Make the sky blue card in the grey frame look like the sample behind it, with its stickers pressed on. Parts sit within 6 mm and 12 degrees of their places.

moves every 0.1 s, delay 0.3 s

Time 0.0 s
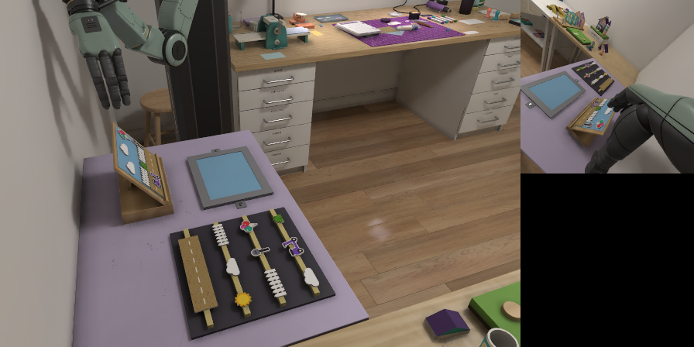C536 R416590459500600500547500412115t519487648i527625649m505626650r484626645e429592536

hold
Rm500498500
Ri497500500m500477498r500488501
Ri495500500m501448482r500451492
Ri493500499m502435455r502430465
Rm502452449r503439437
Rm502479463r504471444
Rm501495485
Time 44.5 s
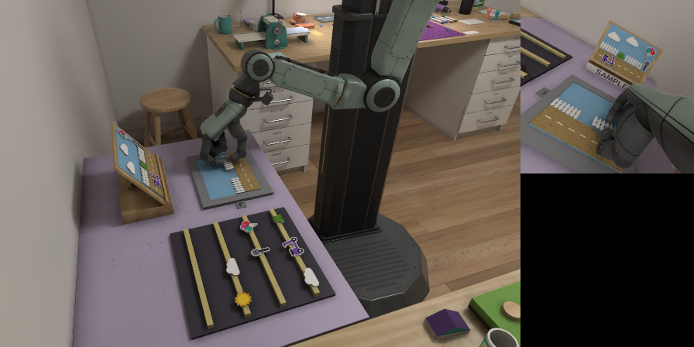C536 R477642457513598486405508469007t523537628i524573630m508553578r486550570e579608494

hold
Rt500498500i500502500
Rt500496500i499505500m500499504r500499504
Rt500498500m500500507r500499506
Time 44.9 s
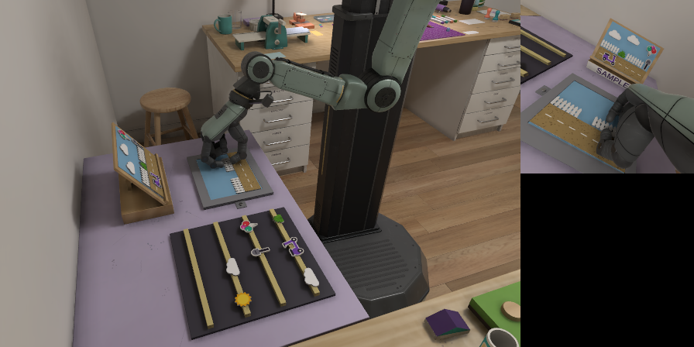C536 R477644457513598486405508469007t523537629i524573631m508553578r486550570e579608495

Rm500500507r500499507
Rm500500507r500499506
Ri500501500
Rm500500503
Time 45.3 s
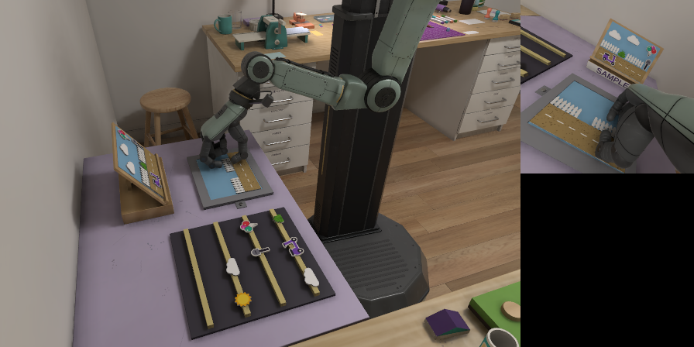C536 R477644457513598486405508469013t523533628i523577631m508552582r486549573e579608495

Rr500500501
Rm500500501
hold
R500497500
R499494499500500501500
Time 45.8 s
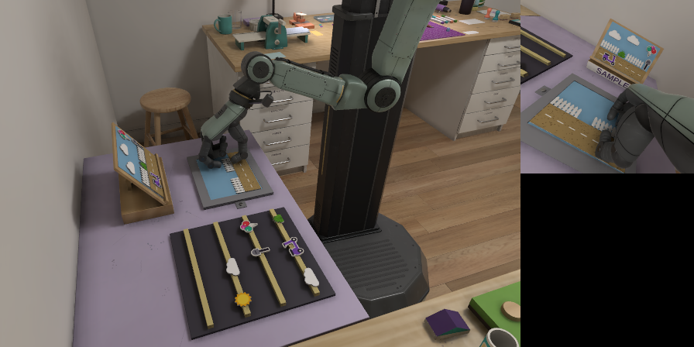C536 R477644457513598486405508469013t522534628i523579631m508552589r487548579e579608495

R496495498503500507500
R493499497506500513500
R492500496507500516500
R493500497506500516500
R496501498503500511500
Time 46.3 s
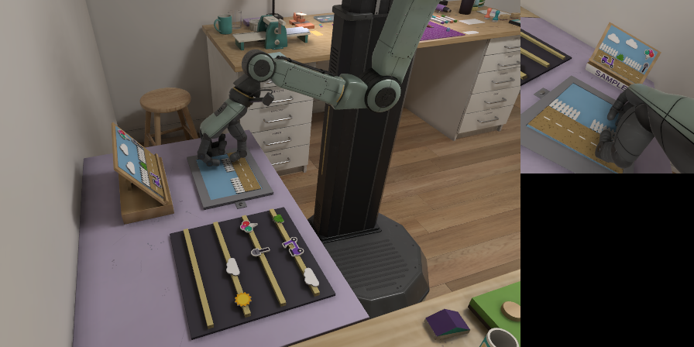C536 R476642457508599488405504469013t522534628i523579631m508552589r486548579e580608494

R499503499501500504500
R499503501
hold
R500501500
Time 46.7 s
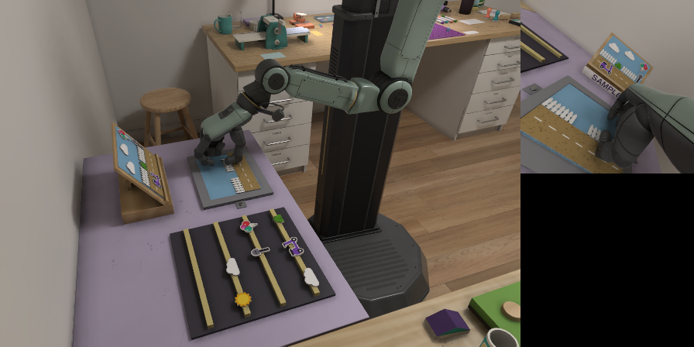C536 R472642455487599495406487469013t522534628i523579631m508552589r486548579e587609495

R501501500
R501502500
hold
R500502500t500500501
R500503500
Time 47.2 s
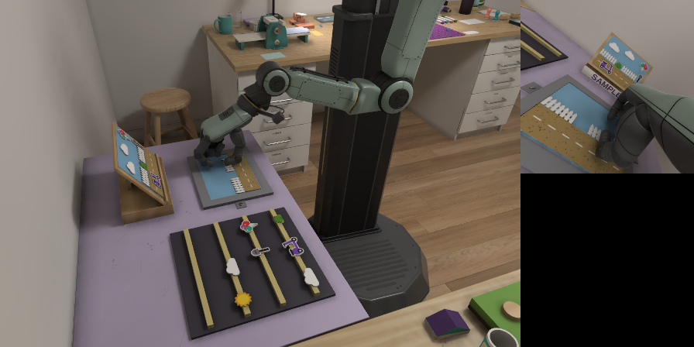C536 R472643456487599496406486469012t522534628i523579631m508552589r486548579e587609495

R500504500
R500506500
R500509500t500499502
R500511500
R500504500
R499497500t500498504
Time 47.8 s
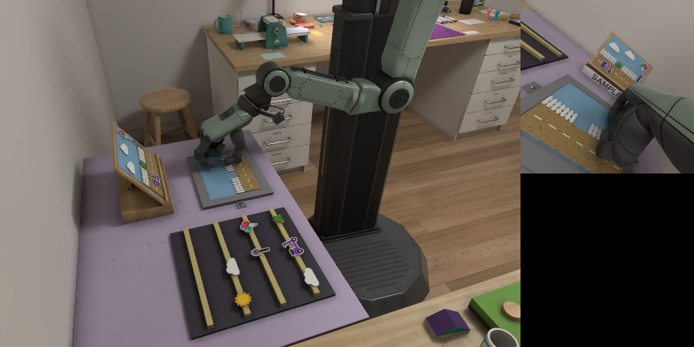C536 R472643456487599495406486469012t522535627i523579631m508552589r486548579e587609495

R497497500t500497504
R497499501
R499501502
Rt499499500
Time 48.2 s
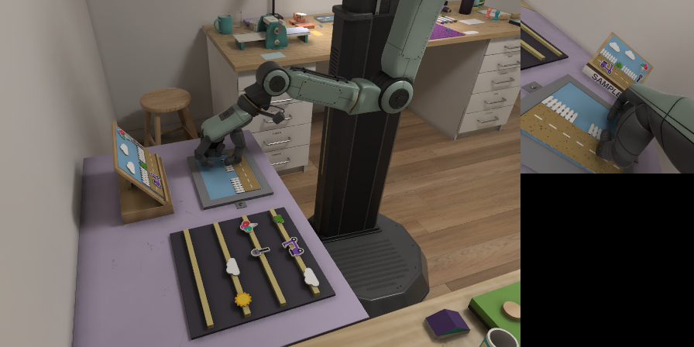C536 R472643456487599496406487469012t522535629i523579631m508552589r486548579e587609495

hold
R500503500
Rt499499500
R500503500t499499500
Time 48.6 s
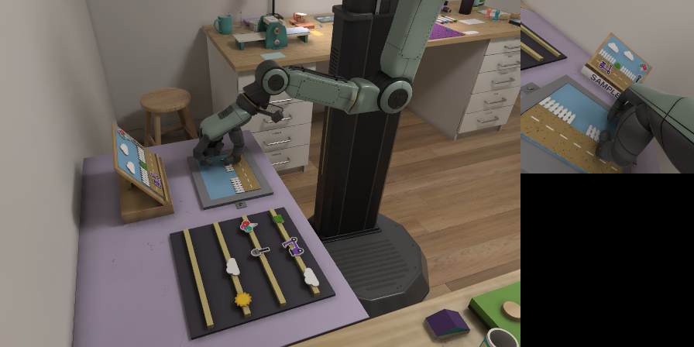C536 R472642456487599495406486469013t523534630i523579631m508552589r486548579e587609495

hold
R500504500t500499500
R500505501t500499500
R500507501
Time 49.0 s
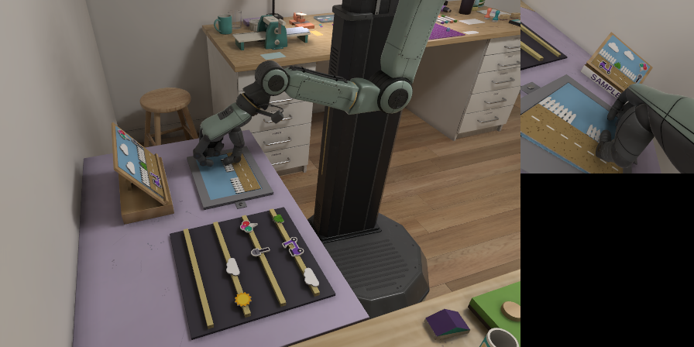C536 R472643456487599495406486469012t522534629i523579631m508552589r486548579e587609495

R500509500
R500512500
R499512500
hold
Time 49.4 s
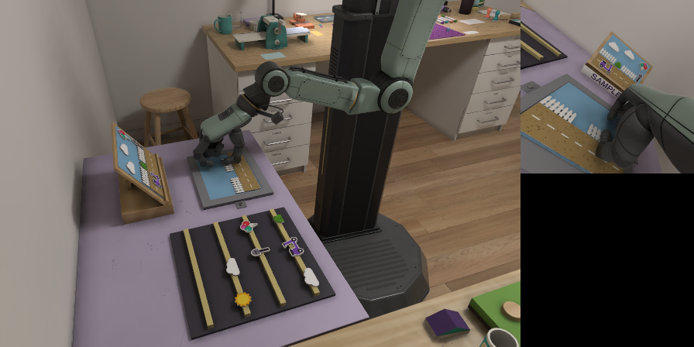C536 R472643456487599495406486469012t522534627i523579631m508552589r486548579e587609495

Rt500497505
hold
hold
Rt501496505
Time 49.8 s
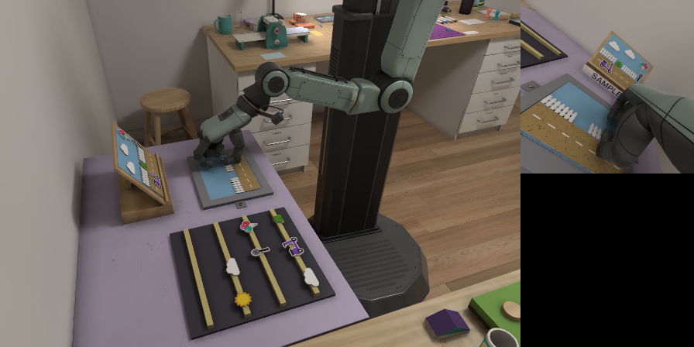C536 R472644456487599496406487469012t522535626i523579631m508552589r486548579e587609495

Rt501495506
R500508500
R500497500
R502489497t501493505
R507485489500501500500
R515485478500502499500t500500498
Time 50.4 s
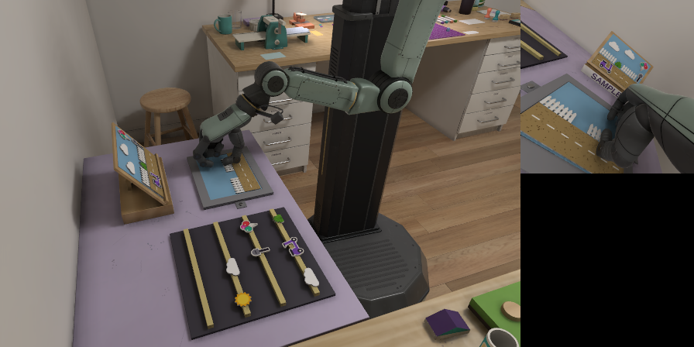C536 R472643456487599496406487469011t522536628i523579631m508552589r486548579e586609495

R522491467501502498500t500503497
R525496460501501497500
R526499458501501497500t500502498
R527500458500502497500
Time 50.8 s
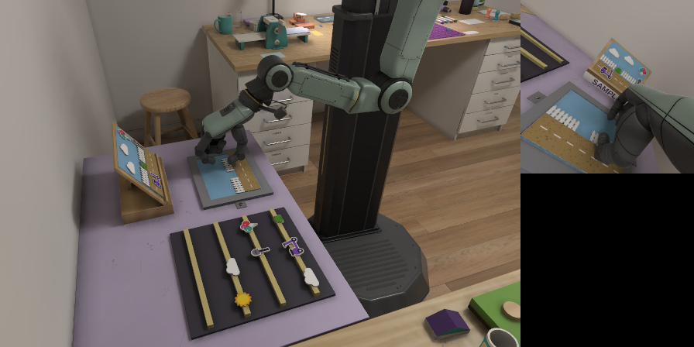C536 R475638451488599496405488470017t523530632i523579631m508552589r486548579e587609494

R528500458500502497500
R527500458500502497500
R527500458501502496500
R527500459501501496500
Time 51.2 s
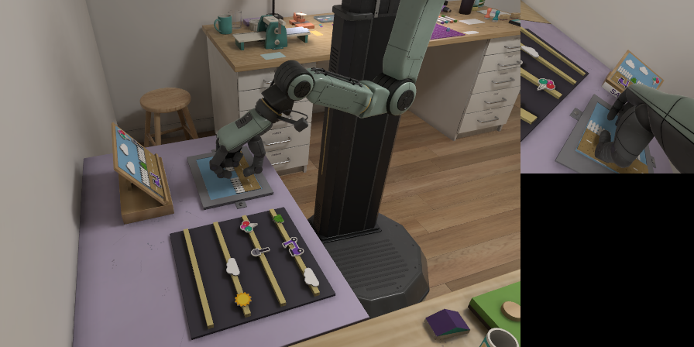C536 R487637433492600498404492473014t523533629i523579631m508552589r486548579e588609491

R527502459500501496500
R524505463500501497500
R517509474500501498500
R510510485500501498500
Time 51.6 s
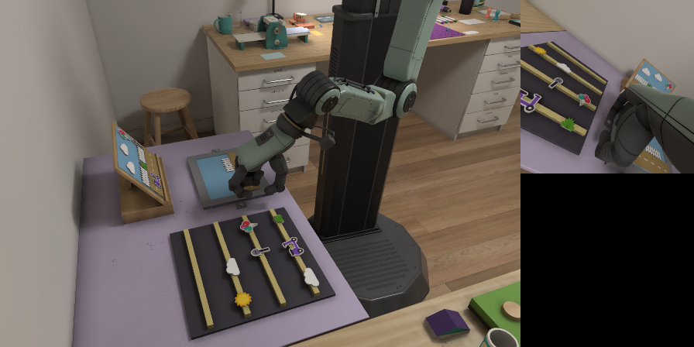C536 R498637418496600500403496475013t523533629i523579631m508552589r486548579e587608485

R504510494
R501507499
hold
hold
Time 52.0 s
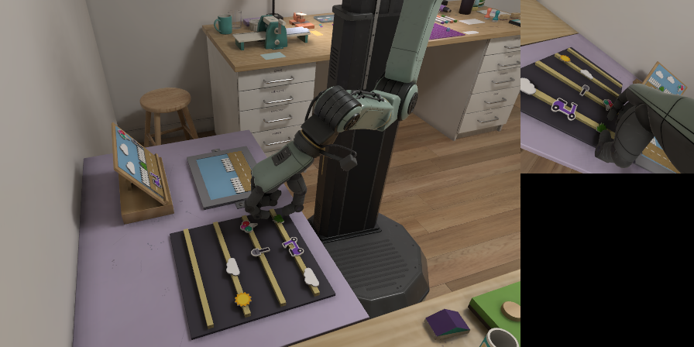C536 R508640403500600500403500478013t523533629i523579631m508552589r486548579e586607480

R499500500
hold
hold
hold
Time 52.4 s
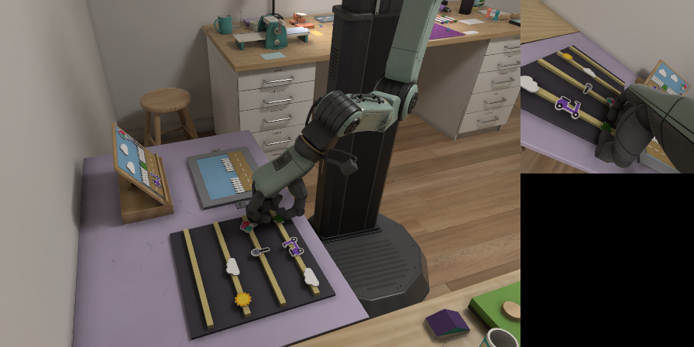C536 R508642403501600500403501478013t523533629i523579631m508552589r486548579e586607480

R501501500t499502500i500497500
Rt499504500i500495500
R500500500
Rt500504500i501495500
Ri500496500
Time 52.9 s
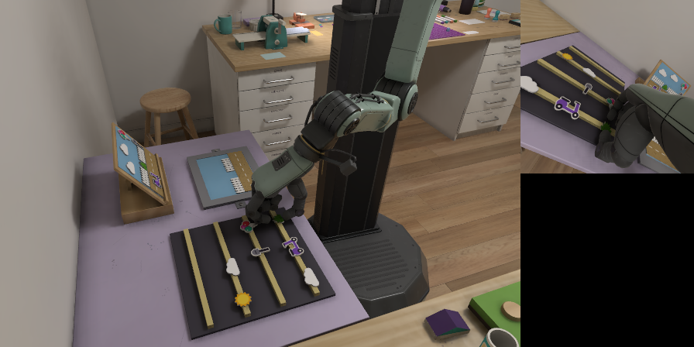C536 R508642403501600500403501477013t523533629i523578631m508552589r486548579e586607480

Rt500498500i500499500
Rt500500498i500498498m500500498r500500498
Rt501501498m500500496r500500496
Rt501503499i501496499
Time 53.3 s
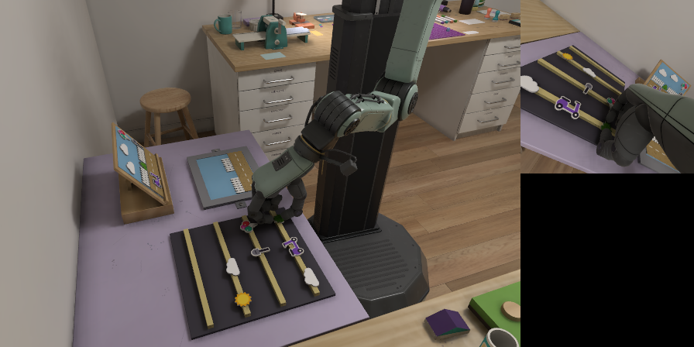C536 R508642403501600500403501477006t522537629i524573631m508552589r486548579e586607480

Rm500500496r500500496
Rm500500496r500500497
R500498500t500503499i500497499m500500496r500500497
R501495500m500500496r500501497
R500491500t500504498i500496498m500500496r500501497
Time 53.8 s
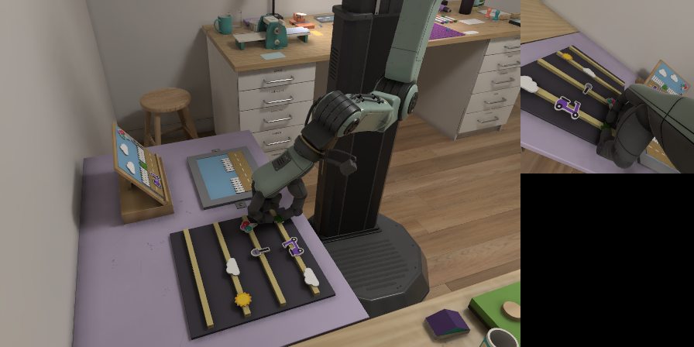C536 R508642403500600500403500477006t522537628i524572630m508552585r487548575e586607480

R500490500t500503499i500497499m500501497r500501498
Rm500501500r500501500
Rm500500502
Rm500500503r500500502
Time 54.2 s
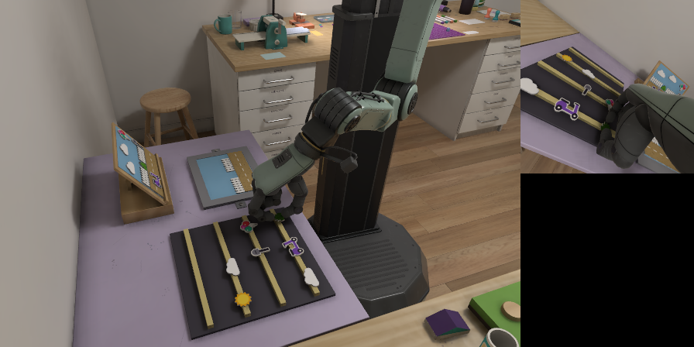C536 R508640403500600500403500477006t522537629i524571631m508552580r486549571e586607480

hold
R498498504
R492496513
R485495523500500499500
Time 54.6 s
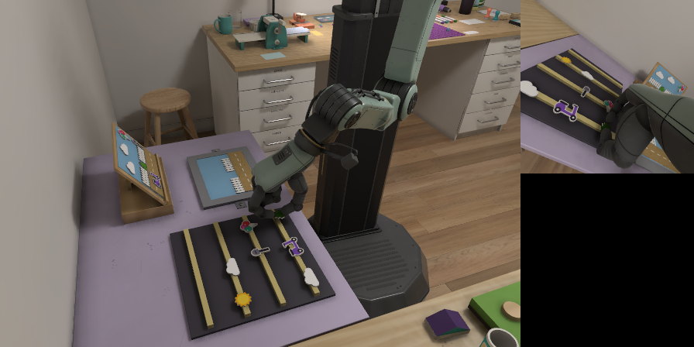C536 R508639403501600500403501477006t522537629i524571631m508553581r486550571e586607480

R479497533500500498500
R476498540
R475499542501500499500
R475500541501500499500
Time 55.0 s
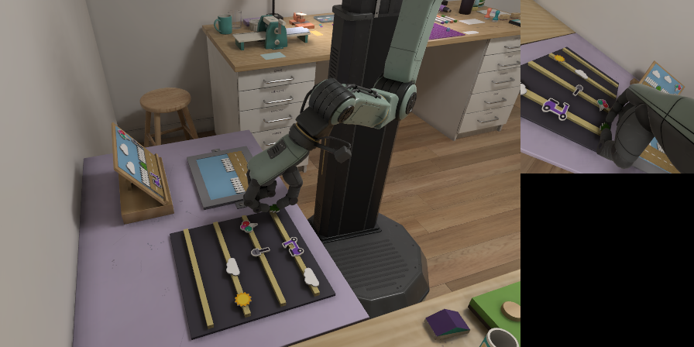C536 R506638407501600500403501477006t522537629i524571631m508553581r487550572e585607481

R474500541501500498500
R474501541t501504498i501496498m500500499r500500499
R475504540501500499500i501495498m500500498r500501498
R479509535501500499500
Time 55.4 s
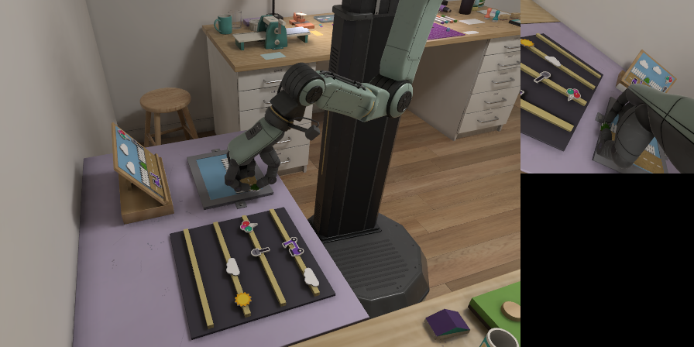C536 R494637426504600500403504477006t522537629i524571631m508553581r487550572e584608486

R485512524500500499500m500500498r500501498
R492512513
R497507505
Rt500504499i501496498m500500499
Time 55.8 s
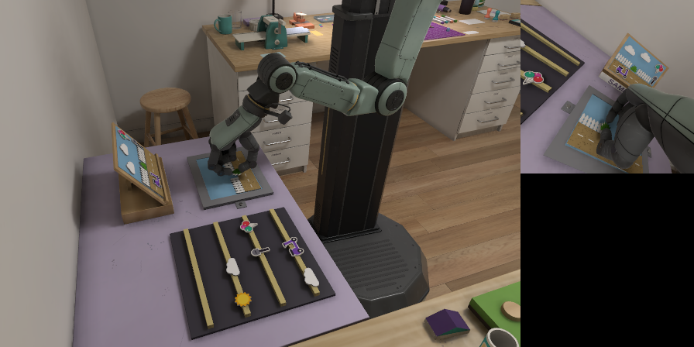C536 R483639443506600501403507477006t522537629i524571631m508553580r486551571e581608489

Rt500503499i501497498m500500501r500500501
Rm500500502r500499502
R501501500
R501503500501501500500i500497499m500500502r500499502
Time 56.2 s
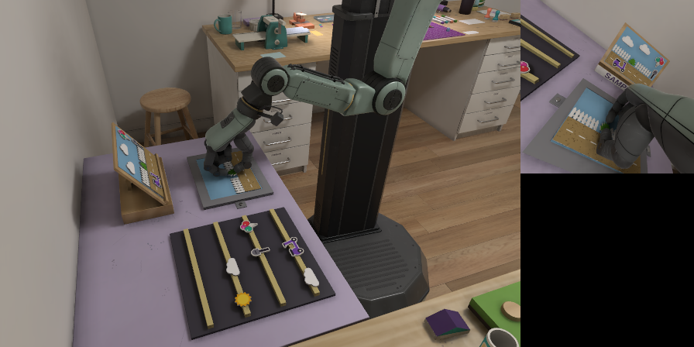C536 R480642446507600501403507477006t522537629i524571631m508553579r486551570e580608490

R500504500t500502499i500498499m500500501r500500501
Rt500501500i500499500m500500499r500500499
Rt500499500i500501500r500501499
hold
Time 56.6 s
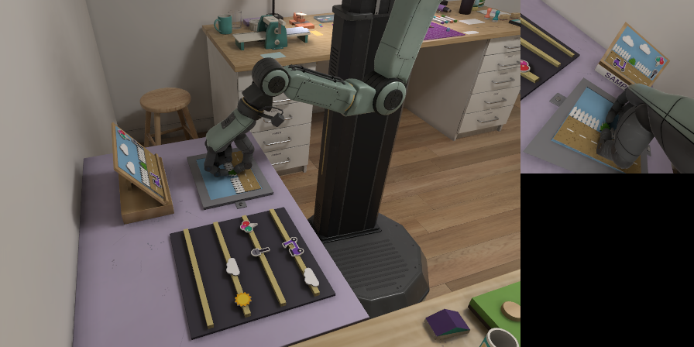C536 R481643446507600502403507477006t522537629i525571631m508553581r487550572e581608490

Rt500498500i500502500
Rt500496500i499506500m500499504r500499503
Rt500497500i499506500m500499507r500498505
Rt500499500m500500507r500499506
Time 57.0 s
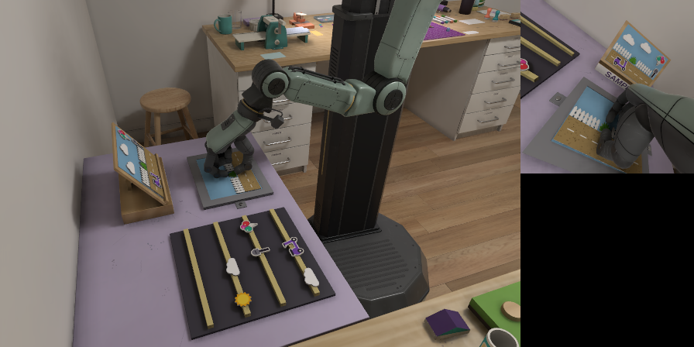C536 R480644446507600502403507478007t522536629i524572631m508553580r487551571e581608490

Rm500500505r500499505
Rt500501500m500500503
Rr500499502
Rm500500501
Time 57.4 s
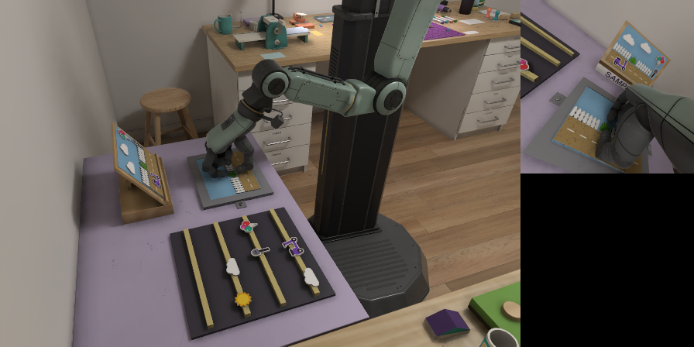C536 R480643446507600502403507478013t522533629i523578631m508552586r487549576e581608490

Rr500500501
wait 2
R500497500
R500494500499500501500
R497495499498500506500
R494498498498500511500
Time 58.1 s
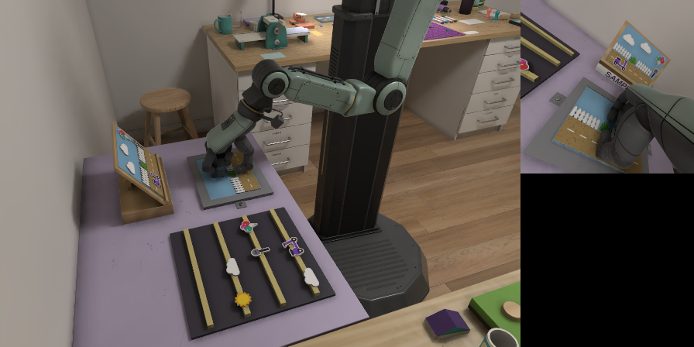C536 R480643446507600502403507478012t522534629i523578631m508552589r487548580e581608490

R492500497498500513500
R493501498497500512500
R496502499498500508500
R498503500
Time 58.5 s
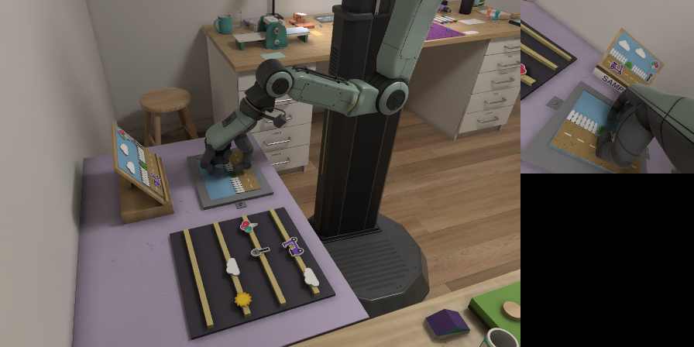C536 R479642446498600500403498478012t522534629i523578631m508552589r487548580e584608491

R499503500
R500502500
R501501500
R501502500
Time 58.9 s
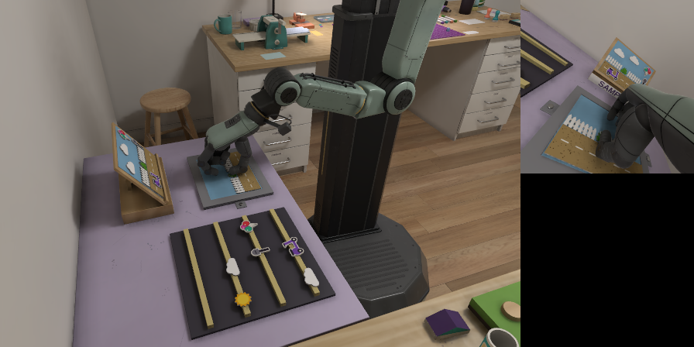C536 R476642445486599497403486478012t522534629i523578631m508552589r487548580e588609493

hold
R500502500
hold
R500503500
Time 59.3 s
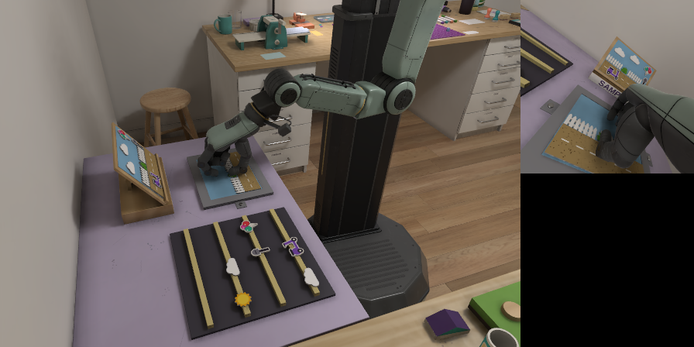C536 R476643445486599497403486478012t522535628i523578631m508552589r487548580e588609493

R500504500
R500506500t500499501
R500509500
R500510500
R500504500t501498503
R499497500
R498496500t501496504
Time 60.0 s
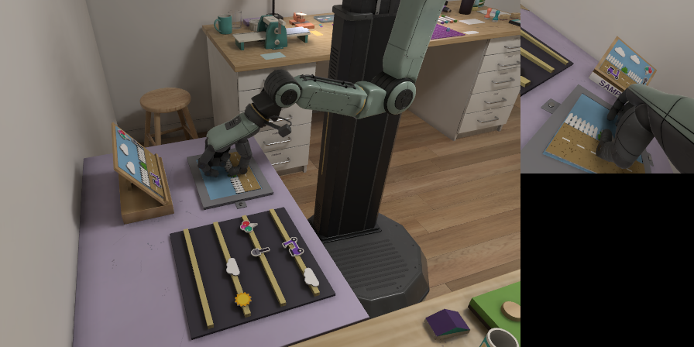C536 R476643445486599497403486478011t522535627i523578631m508552589r487548580e588609493

R498499501
Rt500499500
hold
R499502500
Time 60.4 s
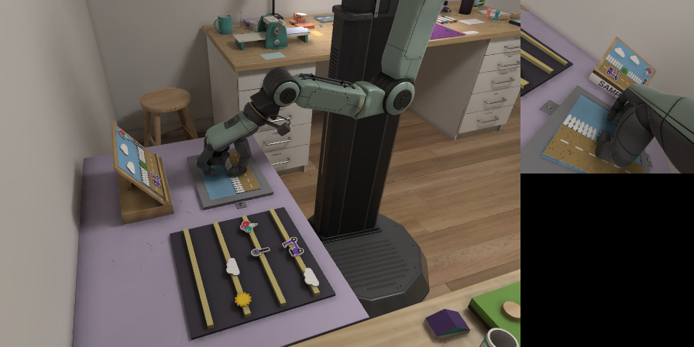C536 R476642445487599497403486478013t523533630i523578631m508552589r487548580e588609493

hold
R500502500t499500500
hold
R500503500t499501500
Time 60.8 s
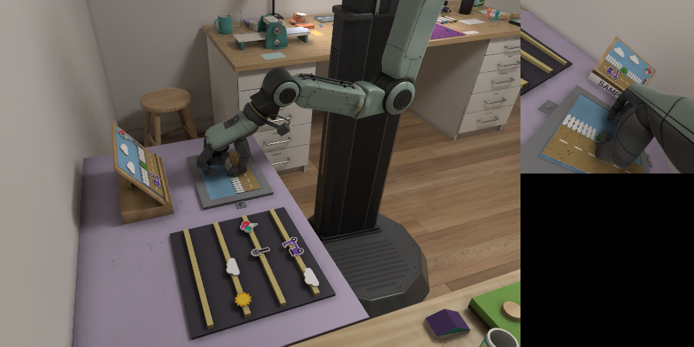C536 R475643445487599497403486478013t523533629i523578631m508552589r487548580e588609493

R500504500
R500505500
R500506500
R499509500
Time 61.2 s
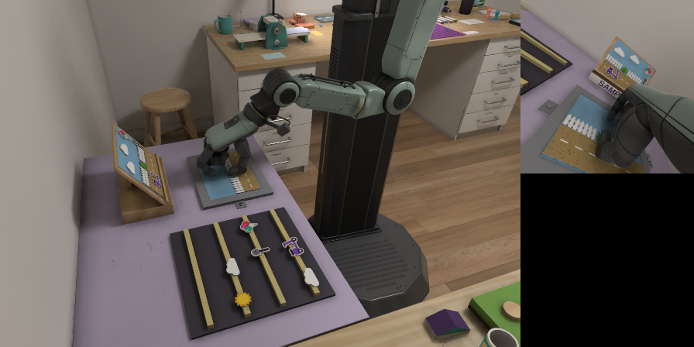C536 R476643445487599497403486478012t522534628i523578631m508552589r487548580e588609493

R499512500
R499512500
Rt501498504
Rt501497504
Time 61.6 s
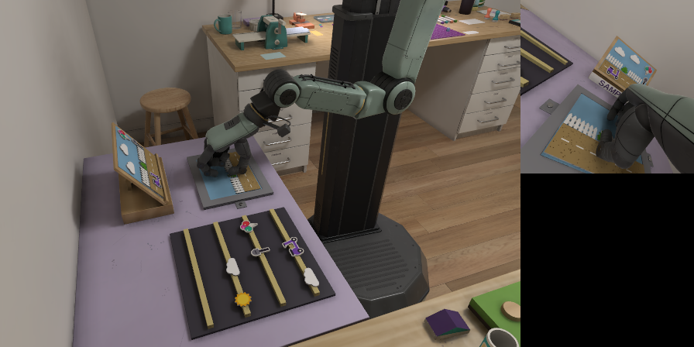C536 R476643445487599497403486478011t522535627i523578631m508552589r487548580e588609493

hold
Rt501496505
Rt501495506
R500502501
R500492500t501494506i500501499
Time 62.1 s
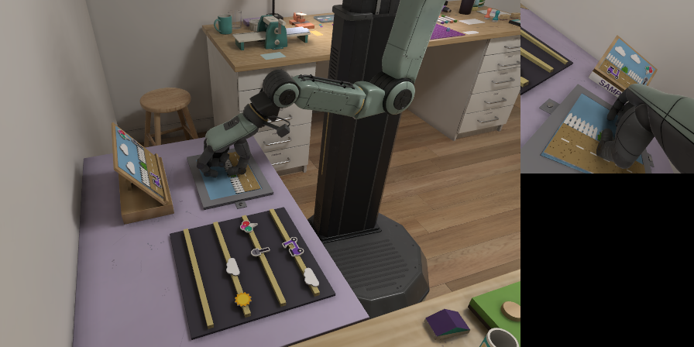C536 R476644445487599497403487478010t522536626i523578631m508552589r487548580e587609493

R503486491t501489505i500504500
R507483480500499500500t500489501i499508500
R512487466501498498500t500495498i499507500
R514494455501498497500t499499497
